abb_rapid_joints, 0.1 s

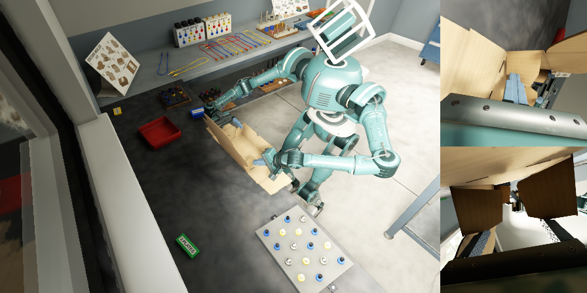R joints 51 35 -46 68 -38 74 -86, 538 -104 987, -5 100 -2, -100 -5 -1, 99. L joints 84 52 -94 100 -69 32 -125, 540 102 947, 35 -73 -58, 21 -55 81, 0. Torso joints 358. Base. Camera 1010 684 1831, -31 -62 -72, -86 51 -6
T_ROB_R: MoveAbsJ [50.8,35.3,-45.6,68.3,-37.8,73.9,-85.8], vmax, fine, tool0;
T_ROB_R: g_MoveTo 98.8;
T_ROB_L: MoveAbsJ [83.9,52.0,-93.8,99.7,-69.2,31.6,-125.0], vmax, fine, tool0;
T_ROB_L: g_MoveTo 0.0;
Set_torso [358.4];
Set_base [0.0,0.0,0.0];

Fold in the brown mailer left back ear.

T_ROB_R: MoveAbsJ [50.5,35.3,-46.4,67.4,-38.7,74.2,-85.7], vmax, fine, tool0;
T_ROB_R: g_MoveTo 99.1;
T_ROB_L: MoveAbsJ [81.7,57.0,-88.8,98.8,-59.6,45.6,-140.6], vmax, fine, tool0;
T_ROB_L: g_MoveTo 1.3;
Set_base [-0.1,0.0,0.0];
